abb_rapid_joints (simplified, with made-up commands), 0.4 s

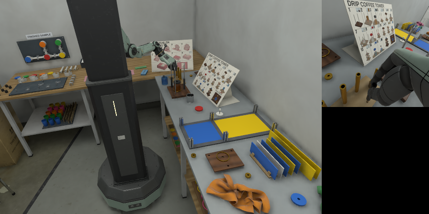R joints 41 25 60 -42 -82 123, 429 -508 126, 18 -33 -93, -88 -47 0, 0, tips 19 40 148, 23 67 150, 8 52 83, -13 48 73. Torso joints 798. Base. Camera -1309 -132 885, 83 -11 -54, -17 -98 -7
MoveAbsJ [41.3,25.1,59.6,-42.4,-82.2,123.2], v10, fine, tool0;
g_MoveTo 0.4;
Set_thumb [19.0,40.2,148.4];
Set_index [22.9,67.3,150.4];
Set_middle [7.7,52.1,82.8];
Set_ring [-13.3,48.3,73.2];
Set_torso [797.7];
Set_base [0.0,0.0,0.0];

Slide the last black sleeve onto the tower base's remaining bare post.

MoveAbsJ [42.5,19.1,80.9,-43.7,-88.1,106.0], v300, fine, tool0;
g_MoveTo 0.0;
Set_thumb [21.1,54.8,144.2];
Set_index [24.7,52.3,145.1];
Set_middle [8.7,52.2,77.9];
Set_ring [-13.3,49.5,69.3];
Set_base [-0.1,0.0,0.0];
